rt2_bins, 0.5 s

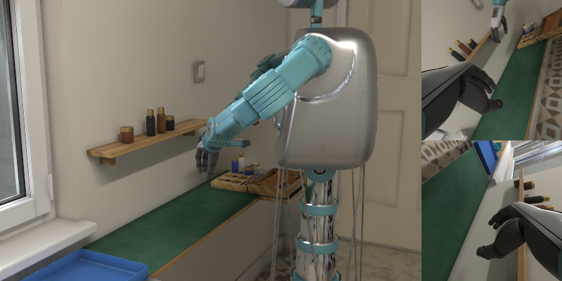R 415 -163 247, 43 -27 -86, 52 85 -1, 57, tips 15 11 125, 22 83 125, 4 83 125. L 344 199 243, 15 -21 -97, -56 79 -26, 26, tips 15 -27 124, 21 -67 125, 4 -68 125. Base. Camera -33 1699 678, 23 -95 -21, -97 -23 -1

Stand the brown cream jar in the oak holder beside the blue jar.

0 150 210 166 129 127 186 103 128 128 128 128 128 128 128 128 128 128 128 128 128 128 128 185 128 128 128 128 128 128 128 128 128 128 128 128
